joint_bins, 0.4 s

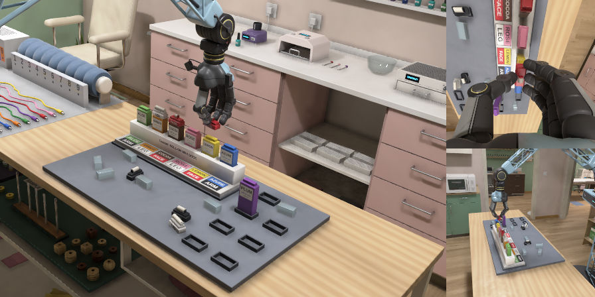R joints -4 52 17 80 -16 47 0, 844 202 1056, 6 4 -100, 91 41 7, 13, tips 0 -19 176, 30 13 177, 0 17 178, -30 15 178. Torso joints 679. Camera 172 -1129 1692, 43 79 -44, 89 -44 8

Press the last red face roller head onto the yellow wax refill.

127 131 127 126 128 127 128 0 128 128 128 128 128 128 128 128 128 128 128 128 128
